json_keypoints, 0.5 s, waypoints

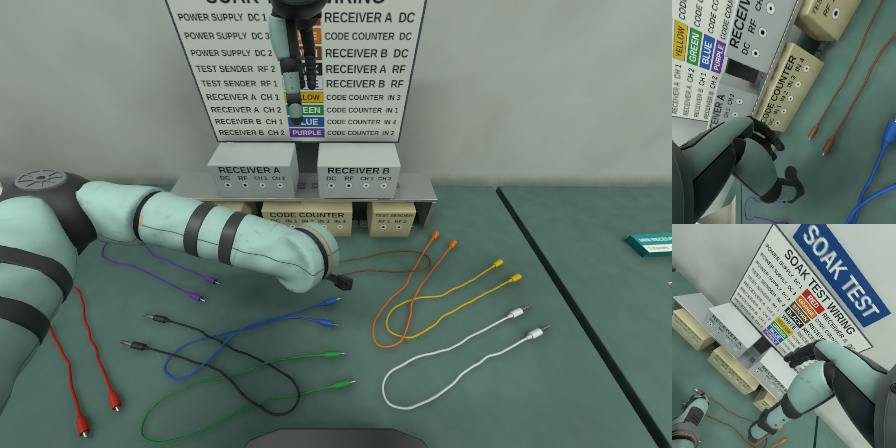R 466 41 432, 0 0 -100, 100 0 0, 81, tips 13 -10 103, 18 89 104, 3 90 105. L 439 98 110, -3 34 -94, -100 -8 0, 15, tips 14 -20 90, 14 -58 92, 5 -37 63. Base. Head 0 39. Camera 153 0 552, 68 0 -73, 0 -100 0
{"right": {"points": [466.3, 41.4, 552.2, 416.0, 41.5, 432.3, 516.6, 41.5, 432.2], "thumb": [12.6, -10.3, 103.3], "index": [17.8, 89.0, 104.3], "middle": [3.4, 89.6, 105.3]}, "left": {"points": [442.7, 56.7, 222.9, 421.3, 96.1, 110.2, 456.1, 99.1, 110.0], "thumb": [13.8, -20.1, 90.5], "index": [14.4, -58.5, 91.5], "middle": [5.3, -36.9, 62.5]}, "base": [0.0, 0.0, 0.000], "head": [0.000, 0.681]}

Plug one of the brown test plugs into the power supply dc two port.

{"right": {"points": [467.2, 42.1, 551.9, 416.7, 42.0, 432.0, 517.3, 42.0, 431.9]}, "left": {"points": [518.2, 58.3, 175.1, 497.4, 97.8, 62.4, 531.9, 100.7, 62.4], "thumb": [13.7, -20.1, 90.5], "index": [14.2, -58.0, 92.1], "middle": [5.4, -36.9, 63.0]}}
